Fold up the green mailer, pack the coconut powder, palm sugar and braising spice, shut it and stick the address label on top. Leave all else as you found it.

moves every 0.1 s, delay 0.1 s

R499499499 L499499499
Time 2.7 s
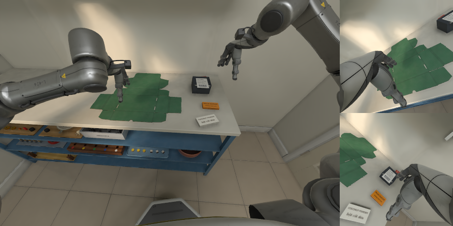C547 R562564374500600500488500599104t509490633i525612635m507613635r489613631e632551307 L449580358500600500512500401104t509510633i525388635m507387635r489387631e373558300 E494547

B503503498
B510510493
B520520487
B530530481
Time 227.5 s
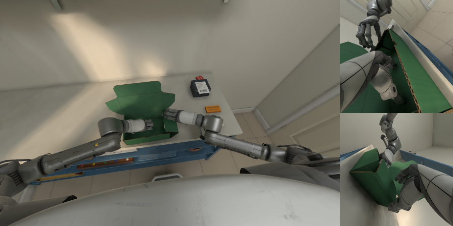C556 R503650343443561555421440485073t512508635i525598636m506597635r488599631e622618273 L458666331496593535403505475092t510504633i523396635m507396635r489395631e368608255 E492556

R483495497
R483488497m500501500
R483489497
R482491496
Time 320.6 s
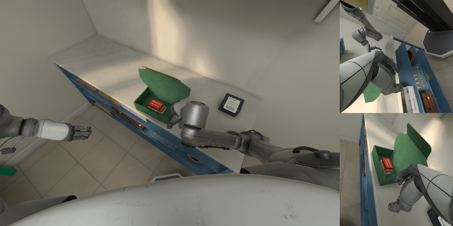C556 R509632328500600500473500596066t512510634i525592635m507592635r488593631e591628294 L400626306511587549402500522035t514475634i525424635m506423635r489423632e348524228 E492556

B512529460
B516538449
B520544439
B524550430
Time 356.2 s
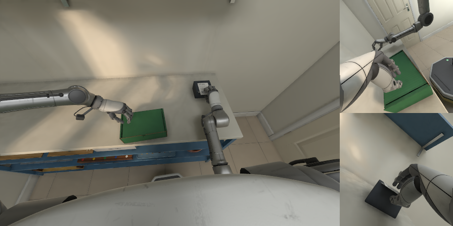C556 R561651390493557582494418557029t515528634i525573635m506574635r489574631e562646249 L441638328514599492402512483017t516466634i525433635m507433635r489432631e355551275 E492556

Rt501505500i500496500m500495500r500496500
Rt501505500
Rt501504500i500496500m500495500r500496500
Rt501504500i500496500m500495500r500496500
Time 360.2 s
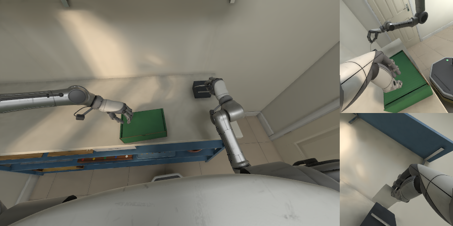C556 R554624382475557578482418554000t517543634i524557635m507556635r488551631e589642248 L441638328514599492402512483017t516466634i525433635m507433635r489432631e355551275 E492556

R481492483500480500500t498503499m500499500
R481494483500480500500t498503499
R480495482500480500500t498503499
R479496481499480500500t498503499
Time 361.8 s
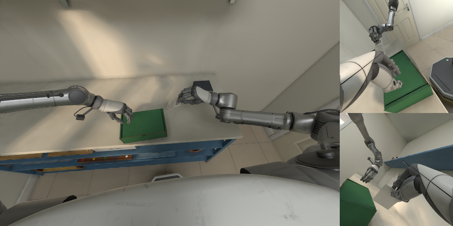C556 R513622350419557514444418509000t517542634i524557635m506556635r488551631e634586295 L440638328514599492402512483017t516466634i525433635m507433635r489432631e355551275 E492556

R473500482500480500500t498504499
R470500483500481500500t498504499i500497499
R463501485500486500500t498504499
R455501485500492500500t498504498
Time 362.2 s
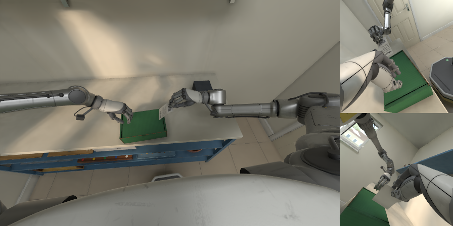C556 R502622342418557491443418494000t517543634i525557635m506556635r488551631e625582309 L441638328514599492402512483017t516466634i525433635m507433635r489432631e355551275 E492556

R449501486t498504498
R446500488t498505498
R446501489t498505499
R449501490t498505499
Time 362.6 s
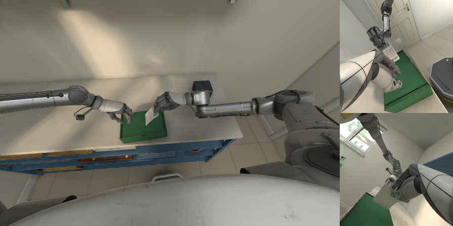C556 R482623336419557485444418490000t517542634i525556635m506556635r488551631e611590317 L441638328514599492402512483017t516466634i525433635m507433635r489432631e355551275 E492556

R468500494t498505499
R488499497t498505498
R500498499t498505498
Rt498505498
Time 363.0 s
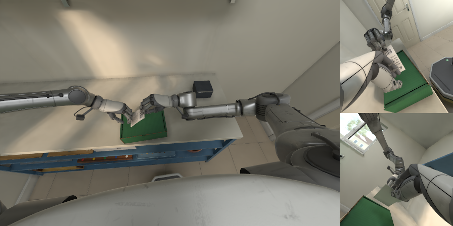C556 R468624334419557485444418490000t517543634i525556635m506556635r488551631e602596320 L441638328514599492402512483017t516466634i525433635m507433635r489432631e356551275 E492556

R501499500500500500500t498505499
Rt498505499
R498503499t498505499 Lt501497500i500503500m500503500r500503500
R495508498t498505498i499497499 L502499499500499501500t501495500i500505500m500505500r500505500
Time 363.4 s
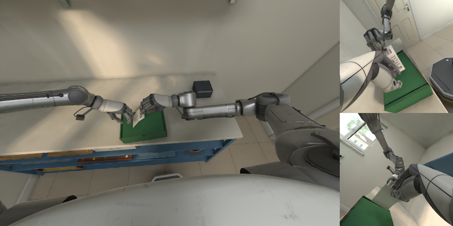C556 R467624334419557485444418490000t517543634i525556635m506556635r488551631e601596321 L441638328514599492402512483017t516466634i525433635m507433635r489432631e355551275 E492556

R493513498t498505498 Li500505500m500505500
R494516498t498504498 Lt501496500i500505500m500505500r500505500
R499516499t498505499m500498500 Lt501496500i500505500m500505500r500505500
R507516500t498505499 Lt501496500i500506500m500505500r500505500
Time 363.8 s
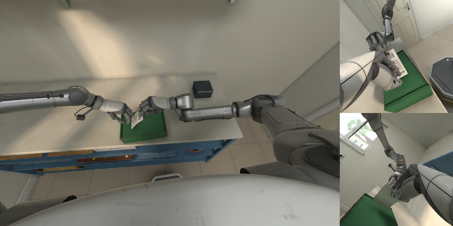C556 R465629333419557485444418490000t517542634i525556635m506556635r488551631e598599320 L441638328513599492402512482006t517461634i525438636m507438635r489438631e355550275 E492556

R512516501t498505498 L506501500t501496500i500505500m500505500r500505500
R513516501t498505498e503499500 L515504501t501496500
R513516501t498505498e502499500 L522507502t501494498i499505498m500502499
R512516502t498505498e502501498 L524507503500500501500t502483494i498511496m500505498
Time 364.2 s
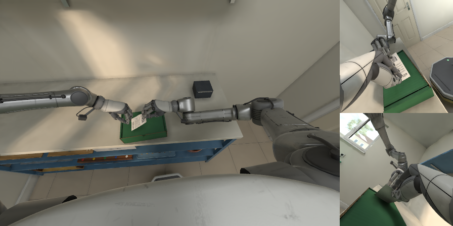C556 R468636334419557485444418490000t517542634i525556635m506556636r488551631e599600319 L443639328513599492402512482000t517456635i525444636m507444635r489444631e356551277 E492556

R511517501t498505498e500503497 L522508503t502481492i498512495m499506497
R510518500t498506498e499505497 L519510502t501491497i498506498m500502499
R507514500t498506498e498504498 L513511501t500498499i498503499m499500500
R503507500t498506499e498502500 L507511500t500499499i499502499m500499500
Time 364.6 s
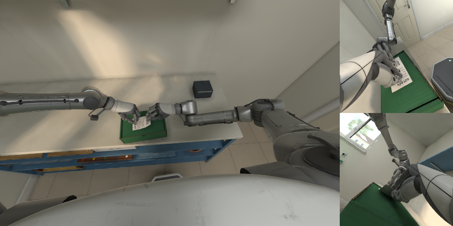C556 R473643335419557485444418490000t517542634i525556635m506556636r488551631e600602317 L452643330512599491402511482000t518453634i526445636m506446635r489445631e361555284 E492556

Rt498505499r500499499e498500501 L503511499m500501500
Rt498505498 L501512499
R500499499t498505498 L500509499
Rt498506498 L499507499500500501500t501493498i499505498
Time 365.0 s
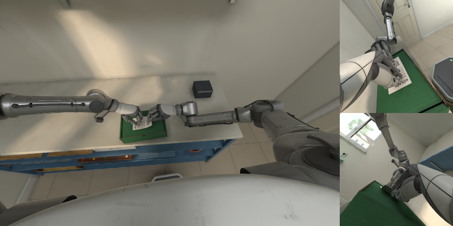C556 R473645335419557485444418490000t517542634i525556635m506556636r488552631e600602317 L454647331513599492402511482000t518455634i526445636m506447634r489445631e362558286 E492556

Rt498506498r501500500 L499507499t504482493i497511495m500503499
Rt498506499 Lt503472487i495517492m499507497
Rt498506499 Lt503473487
Rt498506499 Lt503475488i494516493m500505498
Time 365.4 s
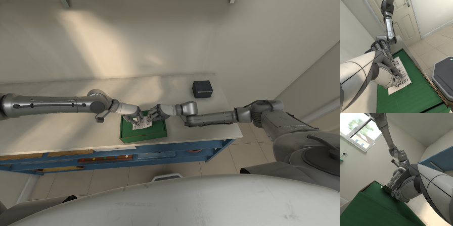C556 R473645335419557485444418490000t517542634i525555635m506556636r489551631e599602317 L454647331512599492402511482000t518452633i527446635m506448633r489445631e362558286 E492556

Rt498506498r499500500 Lt502478489i492514493
Rt498505498 Lt502481490
Rt498505498 Lt502481490i493516493
Rt498505498r500499500 Lt501485493i497518493m500500501r500504501
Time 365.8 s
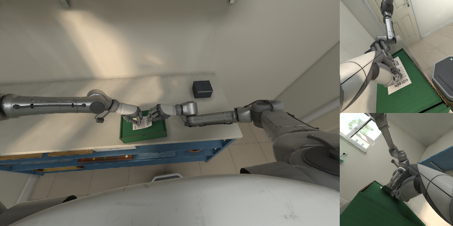C556 R473645335419557486444418490000t517542635i525555635m506556636r488552631e599602317 L454648331512599492402510482000t519447631i525442636m506451632r489445631e362558286 E492556

Rt499504499i500499500 Lt500491496i496515495m500499501
Rt500501500m500499500r500499500 Lt500493497i493509496m500498501r500498501
R499498499t500499500i500501500m500501500r500501500 Lt501497499i496508497m500497502
R499497500 Lt499504501i498504499m500495503
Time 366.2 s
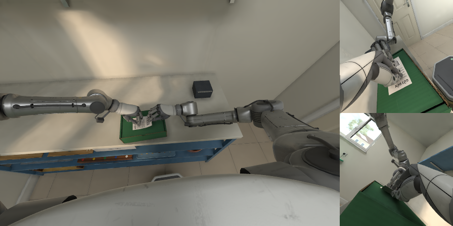C556 R473645335419557485444418490000t517541635i525555635m506556636r488552632e599602317 L454647331512599493402511482000t519448632i527443637m506451632r489448631e362558286 E492556

R500497500i500502500m500502500r500502500 Lt499505501
R501497500t500500499i500502500m500502500 L499506498i499504499
R501497500t500498499i500503500m500503500r500503500 Lt499504500r500498501
R500496500t499495499i500507500m500508500r500508500 Li499503499
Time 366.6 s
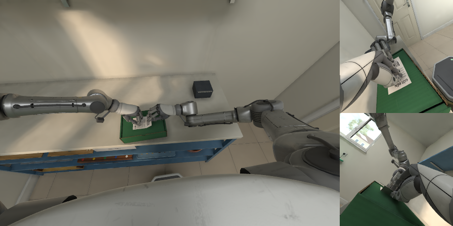C556 R473644335419557485444418490003t516538635i525557635m506558636r488554632e599602317 L454648331512599492402511482000t519450632i527443637m506451632r489447630e362558286 E492556

R501496500t499492499i500510501m500511500r500509499
R503497501m500508500r500507499 Li499502499
R506497502t500496499r500508500 Lt499503500
R508497502t500499499 Lm500495503
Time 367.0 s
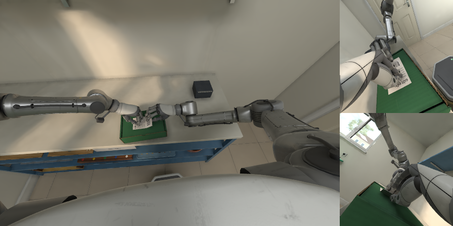C556 R473644335419557485444418490022t515529634i525567636m506568636r488563631e600602317 L454648331512599493402511482000t518452631i526444636m506451632r489447630e362558286 E492556

R509497502t500501499i500501500 Lt499503500i500499500
R509497502t501503499m500500499
R510497502
R509497501t501504499 Lt500502500
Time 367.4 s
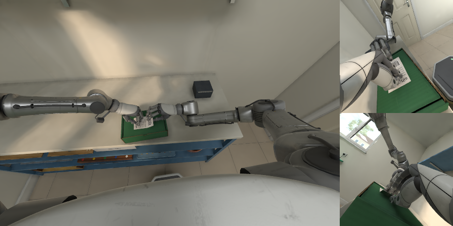C556 R474643335419557485444418490025t515528634i525568636m506569636r488569631e601602317 L454647331512599493402511482000t518454631i526446636m506449633r489444631e362558286 E492556

R509497501t501504499
R509497501t501505499 Li501497501
R510496501
R510496502t501505499
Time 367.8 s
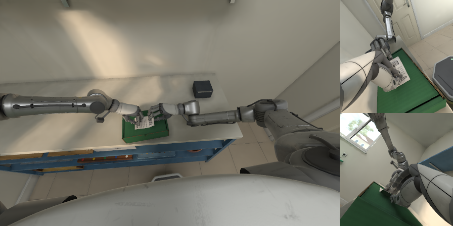C556 R476643336419557485444418490023t515529634i525569636m506569635r488569631e602601317 L454647331512599493402511482000t518457631i526446636m506446633r489444631e362558286 E492556

R510496502 Lt501494499i499502499m500501501
Rt500501501 Lt503483495i497509496m500504500
Rt500499501 Lt505474489i496514493m500506498
Lt504482493i498508496m500504500
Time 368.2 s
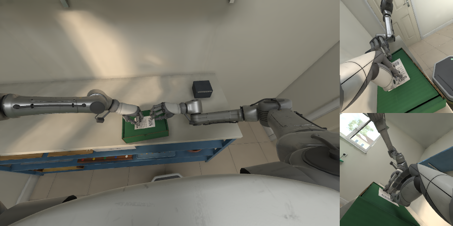C556 R479642336419557486444418490019t516534634i525569636m506569635r488569631e604599316 L454648331512599493402511482000t518455632i525447635m506448633r489446631e362558286 E492556

Lt502492497i499503499m500502501
Lt500502500i499498500m500499502
Lt499504500i499499500
R499500500
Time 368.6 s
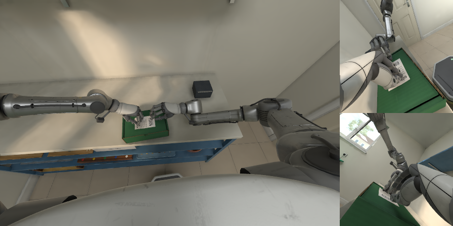C556 R479642336419557485444418490020t516533634i525569636m506569635r488569631e604599317 L454647331512599493402511482000t518453632i527444636m506448633r489445631e362558286 E492556

hold
Li500501500
hold
Li499502500
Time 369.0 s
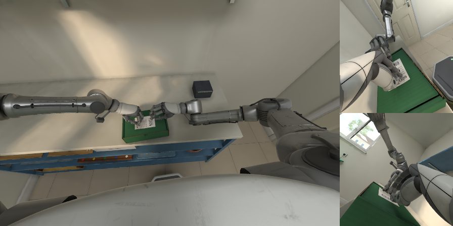C556 R479642336419557485444418490020t516533634i525569636m506569635r488569631e604599317 L454647331512599493402511482000t518455631i527443636m506447633r489445631e362558286 E492556

Lt500500501i499502499
R508500502
R524501505500499500500
R537499508500499499500 Lt501493498i499502499m500500501
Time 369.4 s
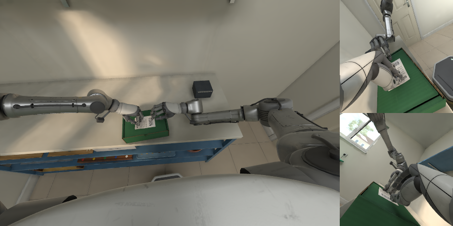C556 R481642337419557485444418490020t516533634i525569636m506569635r488569631e605599316 L454647331512599493402511482000t518456632i525446635m506447633r489445631e362558286 E492556

R541494508501499497500 Lt503483494i498508496m500504500
R540488507501499494500 Lt506473488i496514493m500506498
R537482506501499492500 Li496514493
R535478507501500491500 Lt505474489i496514493
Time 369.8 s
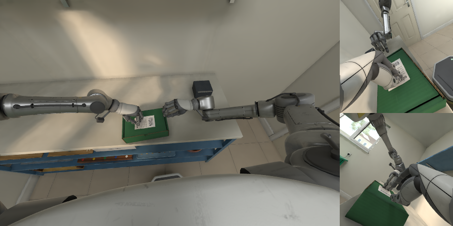C556 R498640341423562485439421488020t516533634i525569636m506569635r488569631e614590315 L454647331512599493402511482000t518453632i525447635m506448633r489446631e362558286 E492556

R535478506502500491500 Li498515492
R528483505501500492500 Li501517492
R514491502
R502498500500499499500 Lt503475488
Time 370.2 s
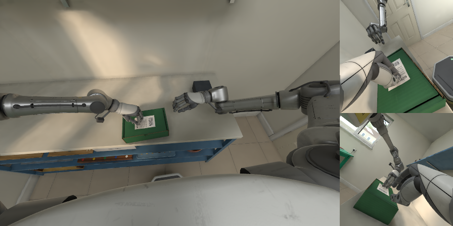C556 R511632343430571487431429487020t516533634i525569636m506569635r488569631e624574314 L454647331512599493402511482000t519450632i525443636m506448633r489445631e362558286 E492556

Lt502477489i493517492
Lt502479490i492515493
L497501497t502481490
L497492497498499502500t502481490
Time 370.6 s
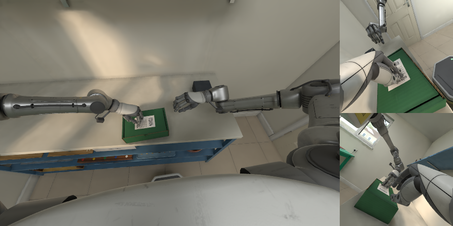C556 R511632343431571487431429486020t516533634i525569636m506569635r488569631e624573314 L454647331512599493402511482000t519446631i528443636m506449632r489445631e362558286 E492556

L504486499498498503500t501484492i496516493m500502499r500499500
L516486501499499504500t501498498i499506497m500495501r500494500
L525491503499500504500t497515501i500495499m500489502r500489500
L528495504499500504500t496521502i500489501m500484503r500489500e519501524
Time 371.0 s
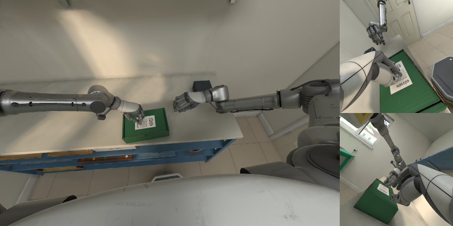C556 R512632343431571486431429486020t516533634i525569636m506569635r488569631e625573313 L458643331508599491402506481000t519447631i526441636m506447633r489441631e363556288 E492556

L527499504500500504500i501490501
L525503503500500504500i500496500m500494501
L520506502i499500499
L511509501t500500501
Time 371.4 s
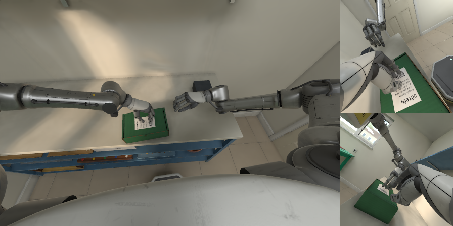C556 R512632343431571486431429486020t516533634i525569636m506569635r488569631e625573313 L468643333502599490402500481019t516467633i526431637m506433636r489432631e370557296 E492556

L503512499
L500513498i500501500
L499510498500500500500t500499500i499501499
L498508498
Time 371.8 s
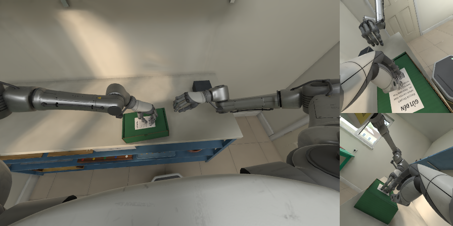C556 R512632343431571487431429486020t516533634i525569636m506569635r488569631e625573313 L470647334502599490402500481017t516467634i526432636m506435634r489432631e373561299 E492556

hold
Lm500497502
R499499500 L494503498t500495499i500503500m500499501
L489493497t501490498i500505499m500500501
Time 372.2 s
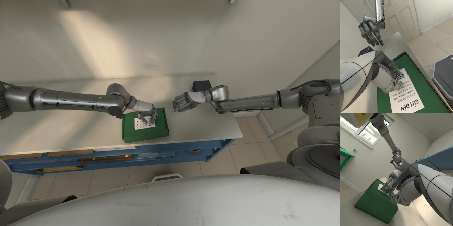C556 R511632343431571486431429486020t516533634i525569636m506569635r488569631e624573314 L470647334502600490402500481017t516467634i525433635m506434634r489432631e373561299 E492556

L481488495t501489497i499506498m500502500
L473489493t499504501i500497500m500499500
L473498493
L481506494
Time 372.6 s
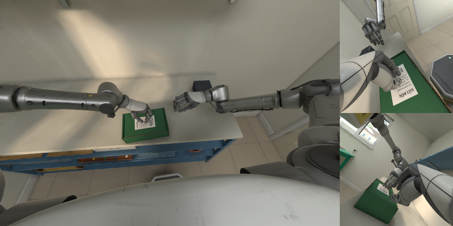C556 R512632343431571486431429486020t516533634i525569636m506569635r488569631e625573313 L462644332502599490402500481011t517461633i524435634m506434635r489432631e368557294 E492556

L490511497
L496513499e502504502
L499510499
Lm500499502
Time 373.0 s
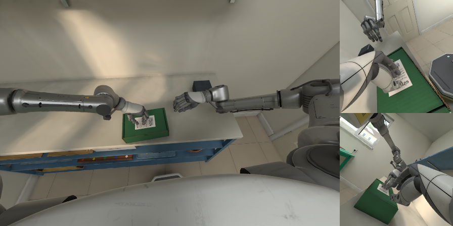C556 R512632343431571486431429486020t516533634i525569636m506569635r488569631e625573313 L458647331502599490402500481017t516466634i525433635m507434634r489432631e366557292 E492556

L499508499
hold
Lm500498503
Lt500499501
Lm500497503
Lt500498500
Li500500501m500496503
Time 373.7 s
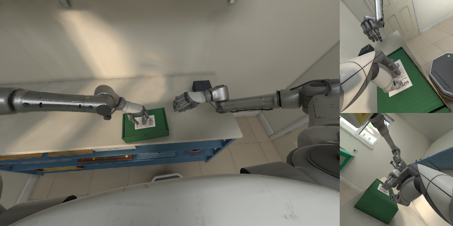C556 R511632344431571487431429486020t516533634i525569636m506569635r488569631e624573314 L458647332502600490402500481017t516467635i525433635m506434634r489432631e366557293 E492556

R502498498t499496500i500503500m500503500r500504500 L498504499
R508494494t499493500i500507500m500507500r500508500 L498497499m500495503
R512491491t498490500i500510500m500510500r500510500 L499490499
R514490489t498490500i500511500m500511500r500510500 L500484498
R514491488t499492500i500508500r500508500 L491477493t500503500i500498500m500499500r500498500
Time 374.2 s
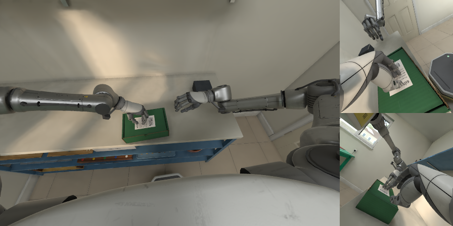C556 R515630341431571487431429487034t515526634i525575636m506576635r488576631e628571311 L458645331502599490402500481018t516466634i525433636m506430637r489432631e366555291 E492556

R514491489 L475472486t499506500i500494500m500497499r500494500
R513491490 L460470480t499509500i500491500m500494498r500491500
R513491489m500501500e508488493 L453474477t498510500i500490500m500491499r500490500
R510493492 L451479476t498511500i500490500m500490500r500490500
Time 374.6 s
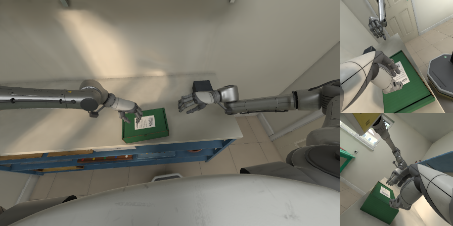C556 R520627337431571487431429486049t513518634i525583636m506583635r488584631e632567307 L449635327502599490402500481028t515471635i525427636m506427636r489426631e359546283 E492556

R505496496 L450483476i500493500m500493500
L449485476e483478453
L448486476e487478454
L460489481
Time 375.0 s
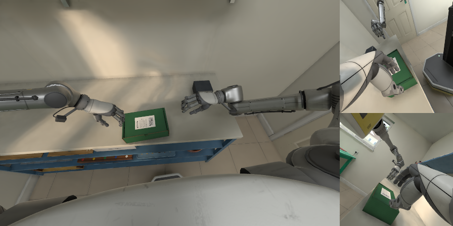C556 R523625336431571487431429486049t513518634i525583636m506584635r488584631e634564305 L429628317502600490402500480048t513482635i525417636m507417636r489416631e351537263 E492556

L480494489
R500500499
L500500500
hold
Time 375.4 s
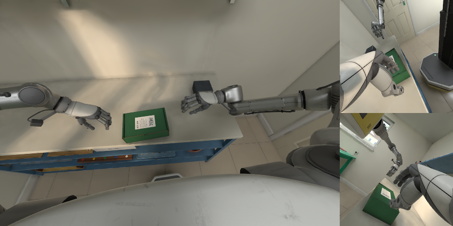C556 R523625336431571487431429486049t513518634i525583636m506584635r488584631e634564306 L418625312502599490402500481049t513482635i525417636m507417636r489416631e349532253 E492556

hold
hold
R501499498
R501499498
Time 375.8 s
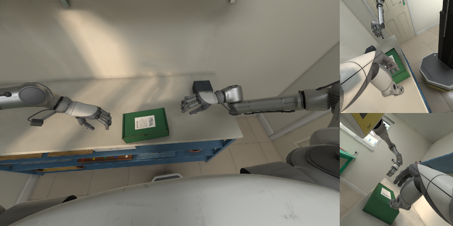C556 R523625336431571486431429486049t513518634i525583636m506584635r488584631e634564305 L418625312502599490402500481049t513482635i525417636m507417636r489416631e349532253 E492556

hold
hold
hold
hold
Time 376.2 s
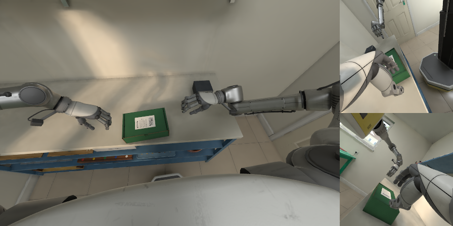C556 R523625335431571486431429486049t513518634i525583636m506584635r488584631e634564305 L418625312502599489402500481049t513482635i525417636m507417636r489416631e349532253 E492556

hold
hold
hold
hold
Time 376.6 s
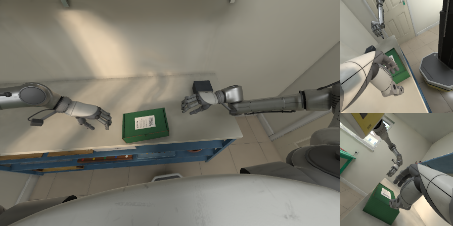C556 R523625335431571486431429486049t513518634i525583636m506584635r488584631e634564305 L418625312502599490402500481049t513482635i525417636m507417636r489416631e349532253 E492556

done
